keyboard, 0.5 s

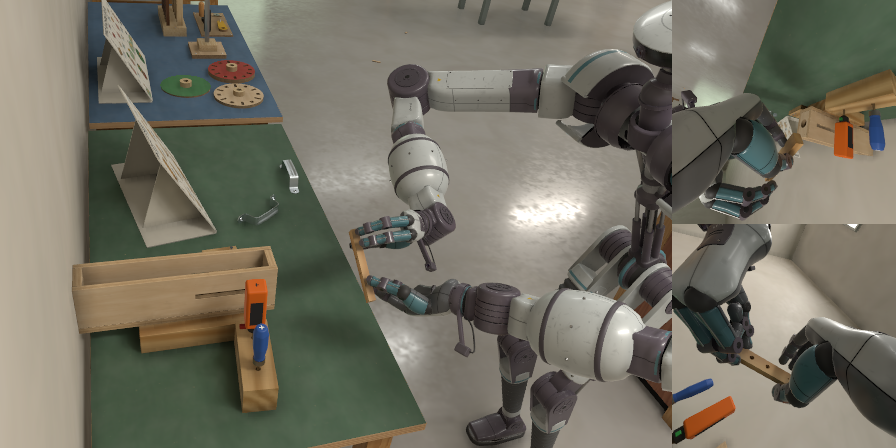R 158 793 1012, -93 10 -36, 15 -79 -60, 39, tips 22 28 153, 30 88 155, 6 87 155. L 186 848 945, -96 -20 19, 4 -77 -63, 6, tips 21 -40 153, 24 -76 155, 9 -56 79. Base. Camera 1888, 8 60 80, 99 -13 0

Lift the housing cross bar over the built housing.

R> d26 r16 w27 z12 thumb 0 -6 0 index 0 5 0 middle 0 7 0 L> x6
